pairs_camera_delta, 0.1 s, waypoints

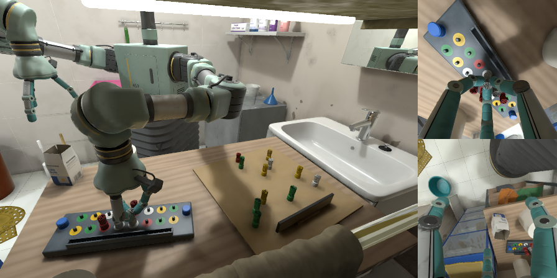R -497 -100 592, -3 88 48, 92 21 -32, 142, tips 0 -82 147, 71 41 147, -71 41 147. L -176 162 425, -3 88 48, 5 48 -88, 9, tips 0 12 145, 12 -7 146, -10 -7 146. Base. Camera 413, 3 -88 -48

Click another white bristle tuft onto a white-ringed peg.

R: position x=+0 y=+1 z=+0 rotation rx=-0.1 ry=+0.0 rz=+0.0 | L: position x=-1 y=+10 z=+6 grip=+9 thumb thumb_x=+0 thumb_y=-23 thumb_z=-14 index index_x=-30 index_y=+15 index_z=-23 middle middle_x=+29 middle_y=+17 middle_z=-24 | base forward=+0 left=+0 turn_left=+0.0
